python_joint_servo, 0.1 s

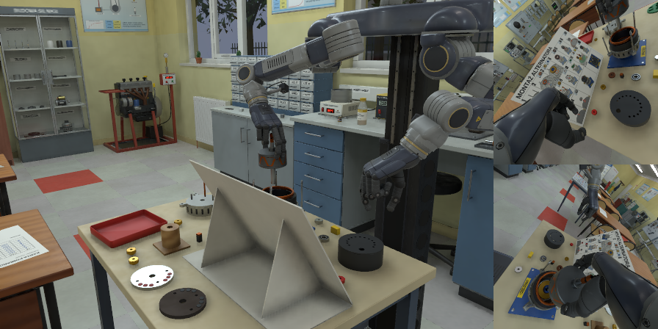R joints -49 98 106 114 -67 -101 -142, 383 -121 1064, 0 0 -100, 23 97 0, 76, tips 15 3 125, 24 94 126, 6 94 126, -10 43 56, -22 41 51. L joints 90 61 -92 111 79 -65 -28, 404 271 1020, 0 0 -100, -71 71 0, 18, tips 16 -24 124, 15 -70 126, 7 -44 74, -10 -40 66, -21 -39 59. Torso joints 698. Base. Camera 1115 777 1360, -56 -78 -28, -81 59 -3
right.servo_j([-0.859, 1.709, 1.856, 1.988, -1.177, -1.766, -2.475])
right.gripper.move(0.076)
right.move_thumb(0.015, 0.003, 0.125)
right.move_index(0.024, 0.094, 0.126)
right.move_middle(0.006, 0.094, 0.126)
right.move_ring(-0.010, 0.043, 0.056)
right.move_little(-0.022, 0.041, 0.051)
left.servo_j([1.577, 1.070, -1.600, 1.941, 1.379, -1.141, -0.493])
left.gripper.move(0.018)
left.move_thumb(0.016, -0.024, 0.124)
left.move_index(0.015, -0.070, 0.126)
left.move_middle(0.007, -0.044, 0.074)
left.move_ring(-0.010, -0.040, 0.066)
left.move_little(-0.021, -0.039, 0.059)
torso.move(0.698)
base.move(0.000, 0.000, 0.000)

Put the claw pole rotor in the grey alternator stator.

right.servo_j([-0.890, 1.669, 1.927, 1.978, -1.126, -1.726, -2.508])
right.gripper.move(0.061)
right.move_thumb(0.016, 0.041, 0.120)
right.move_index(0.022, 0.074, 0.126)
right.move_middle(0.007, 0.075, 0.124)
right.move_ring(-0.011, 0.044, 0.055)
right.move_little(-0.021, 0.041, 0.051)
left.servo_j([1.578, 1.066, -1.605, 1.940, 1.374, -1.137, -0.495])
left.move_middle(0.006, -0.044, 0.073)
left.move_ring(-0.010, -0.040, 0.065)
left.move_little(-0.021, -0.038, 0.059)
torso.move(0.700)
